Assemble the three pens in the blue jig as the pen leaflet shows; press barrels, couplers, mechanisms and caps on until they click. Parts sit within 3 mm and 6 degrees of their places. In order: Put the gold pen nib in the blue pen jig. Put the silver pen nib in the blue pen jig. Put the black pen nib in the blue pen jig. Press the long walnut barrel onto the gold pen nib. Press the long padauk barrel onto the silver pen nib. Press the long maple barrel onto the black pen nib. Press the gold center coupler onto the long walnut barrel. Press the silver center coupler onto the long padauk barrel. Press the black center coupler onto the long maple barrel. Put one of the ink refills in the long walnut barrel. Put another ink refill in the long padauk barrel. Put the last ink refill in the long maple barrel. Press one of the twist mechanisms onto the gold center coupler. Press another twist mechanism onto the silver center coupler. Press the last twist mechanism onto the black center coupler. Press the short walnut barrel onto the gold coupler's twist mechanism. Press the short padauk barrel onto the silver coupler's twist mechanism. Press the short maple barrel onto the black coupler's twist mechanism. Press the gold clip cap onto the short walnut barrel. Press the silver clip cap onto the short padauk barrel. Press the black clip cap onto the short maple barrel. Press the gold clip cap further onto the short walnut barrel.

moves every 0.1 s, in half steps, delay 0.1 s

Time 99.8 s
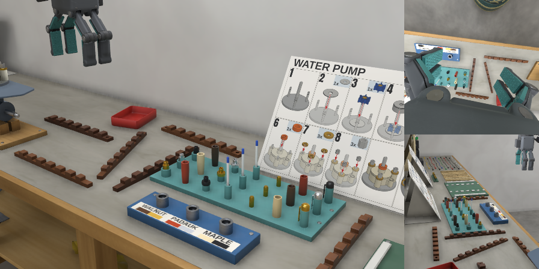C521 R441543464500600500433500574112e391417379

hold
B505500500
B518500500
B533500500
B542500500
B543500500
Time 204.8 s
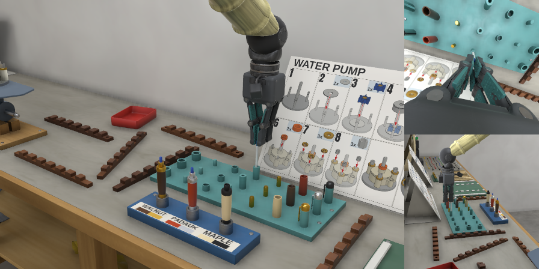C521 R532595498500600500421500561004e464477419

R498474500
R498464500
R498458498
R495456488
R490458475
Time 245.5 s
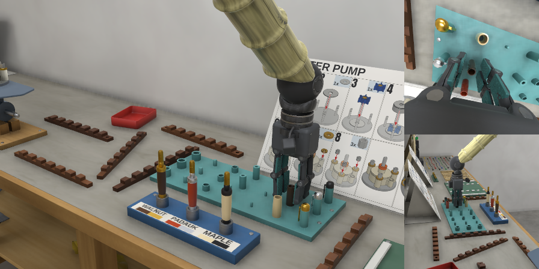C521 R544613465500600500421500562034e476480401

R498506500
R500500500
R500500500500500500466
hold
hold
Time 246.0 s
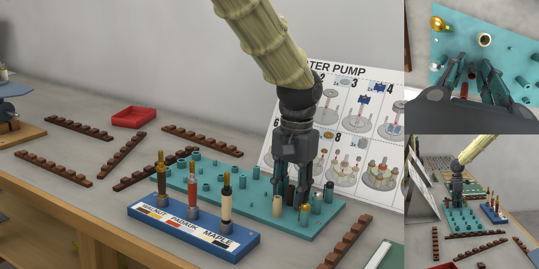C521 R544616465500600500421500562030e477481402

hold
hold
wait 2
R500494500
R498488500
R498480500
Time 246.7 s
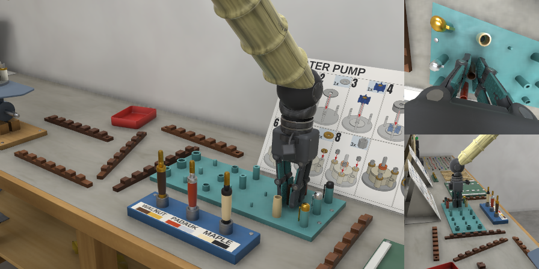C521 R544615465500600500421500562014e477481402

R496474500
R486470501
R470466498
R444456497
R422450495
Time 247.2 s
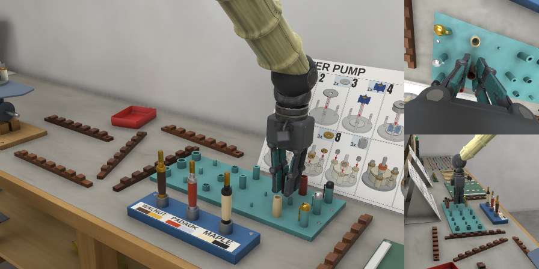C521 R540608465500600500421500562014e474475400

R409448493
R401448494
R399448494
R399448492
R399448492
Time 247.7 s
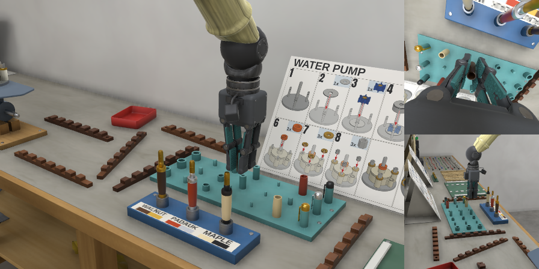C521 R515594463501600501421500562014e460453399

R401448492
R399450494e441438484
R404452496
R416460495
R428470494
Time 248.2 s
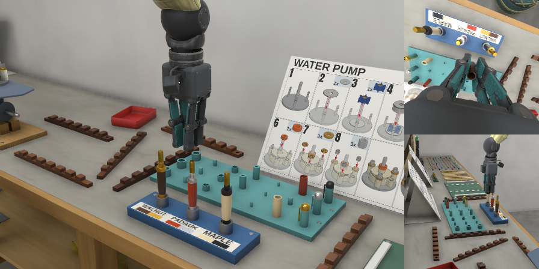C521 R488581461501600500421500561014e443435395

R444484497
R460498498
R478510499500500500500
R492516500
R498514500
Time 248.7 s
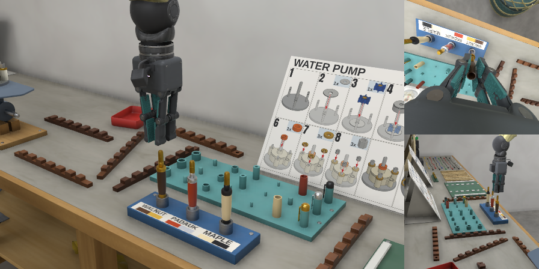C521 R477579460501600500421500561014e434429395

R500508500
hold
R500500500
hold
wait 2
R500506500
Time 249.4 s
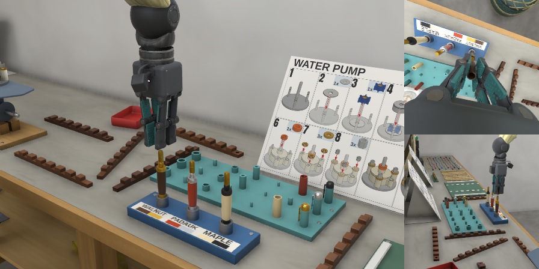C521 R477581460501600500421500562014e435430396

R498510500
R500512500
R500514500
R498520500
R498526500
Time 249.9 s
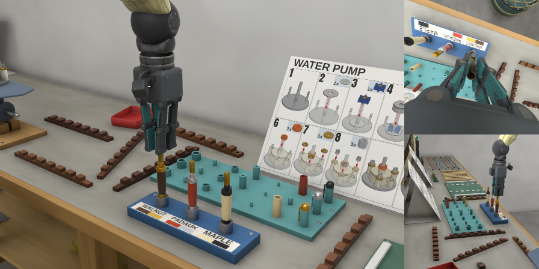C521 R477584460501600500421500562014e436432398

R500528502
R500528502
R500522500
R498518498
R498518498
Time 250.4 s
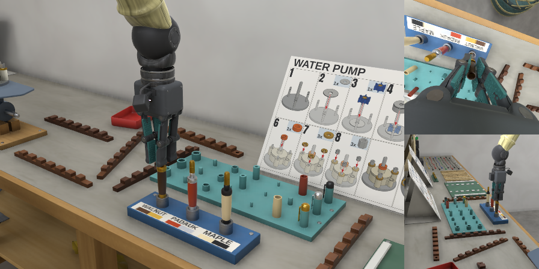C521 R477590461501600500421500562014e438435401

R500520498500500502500
R502522500
R500518500
hold
hold
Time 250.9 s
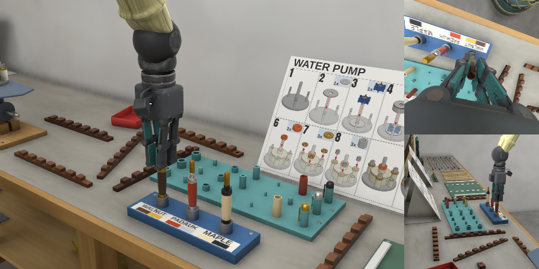C521 R477592460500600501421500562014e440436402

hold
R500518498
hold
R500514500
R498506500
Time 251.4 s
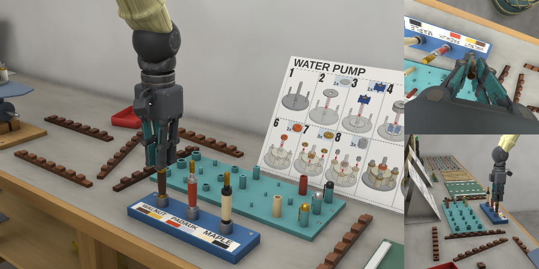C521 R477592460500600501421500562014e440436402

R498502502
R498500502500500500510
R498500502500500500505
hold
R500496500
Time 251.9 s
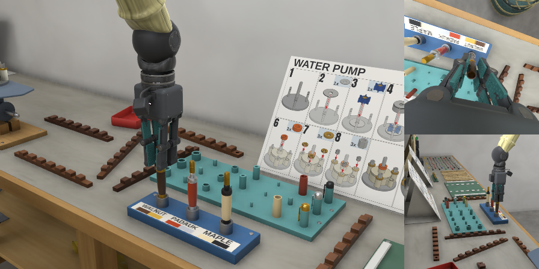C521 R477592461500600500421500562019e439436402

R500492500
R500484500
R500474500
R500462500
R498454500500500500514
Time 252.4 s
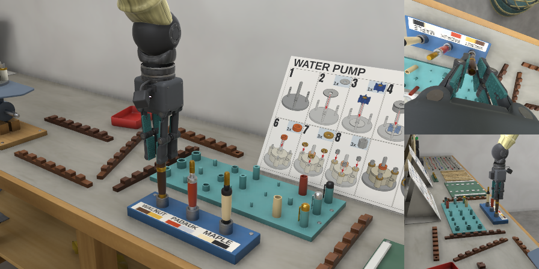C521 R477587461500600500421500562019e438434400

R508458502
R524474505
R547494511
R569506516
R585514517
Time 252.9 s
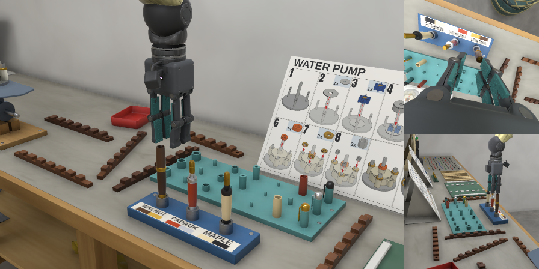C521 R484580462500600500421500562033e438432396

R595518520
R600522522
R602522522e559558508
R602522522e559560508
R601522520e555564511
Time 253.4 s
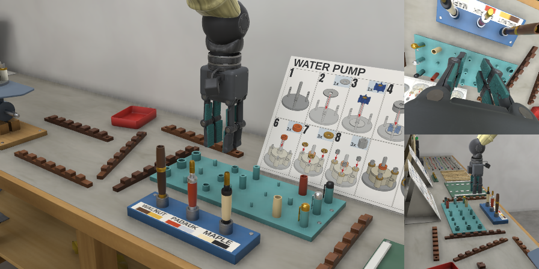C521 R511585468499600500421499562033e453446398

R602524522e551568513
R602524522
R600524522
R598526522
R587532519
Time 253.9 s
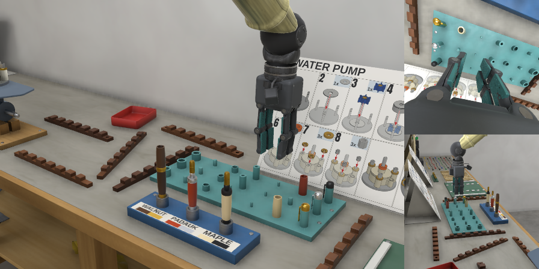C521 R536591473499600500421499562033e467465401

R571538516
R549542513
R527540508
R510534505
R502524504
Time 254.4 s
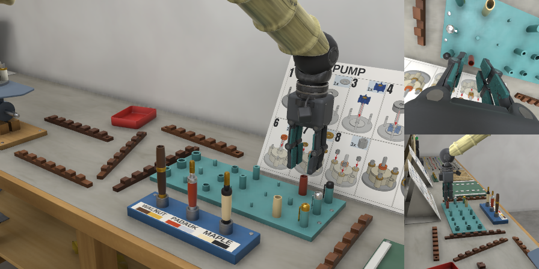C521 R553602476499600500421499562033e475484406

R500516502
R498510500
hold
R498500500
R498500500
hold
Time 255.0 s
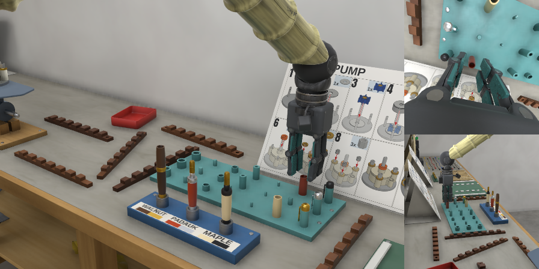C521 R553605476500600501421500562033e476486407

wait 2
R500510500
R500520500
R498530500
R500534502
R498532500
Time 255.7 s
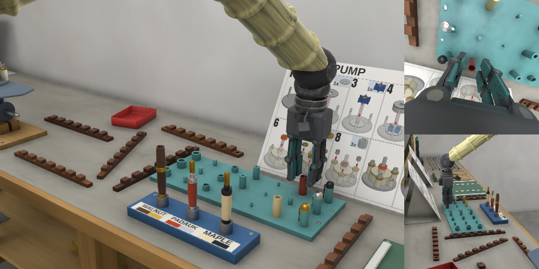C521 R553609476500600500421500562033e477489408

R498526500
R500514500
R500508500
hold
hold
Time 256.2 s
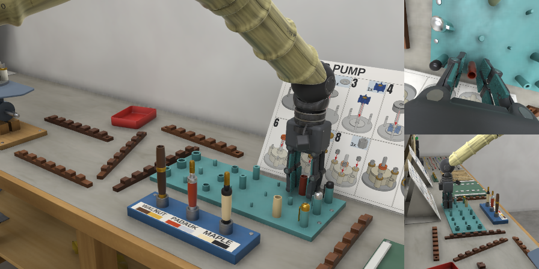C521 R553615476500600501421500562033e478493409

R500498500500500500466
hold
hold
R498500500
hold
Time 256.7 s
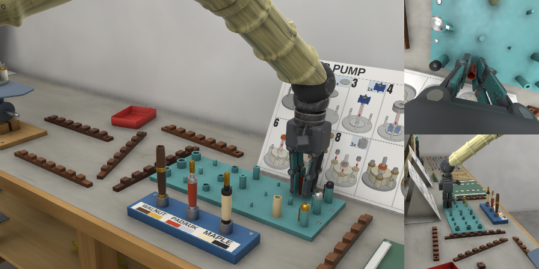C521 R553616476500600501421500562014e478493409

R498494500
R500488500
R500480500
R498476500
R486470495
R471464488
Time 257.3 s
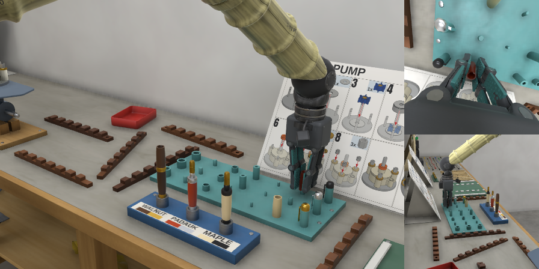C521 R553613476500600501421500562014e477491408

R451456477
R432448470
R418446463e466404466
R411446459e462406464
R409448457e456408465
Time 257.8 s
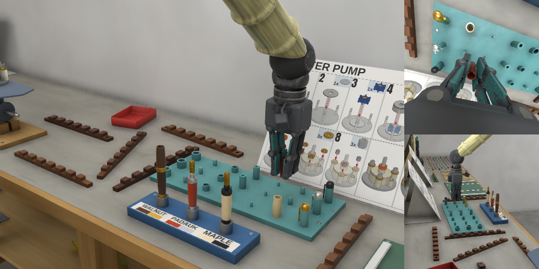C521 R539601470501600501421500562014e470470402

R407448458e452412465
R407448458e448418465
R409448457e446422465
R411450457e444426465
R415452459e446432467
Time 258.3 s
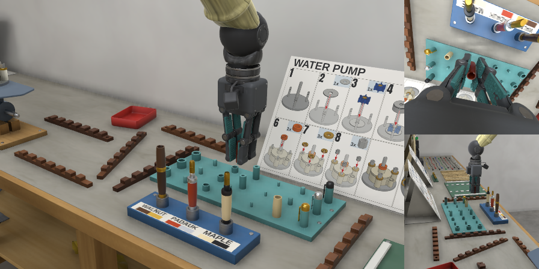C521 R514587458501600501421500562014e457446392

R424460465e452444469
R434470472e458456474
R449484477e469472484
R463496484e481484491
R481510491e496496500
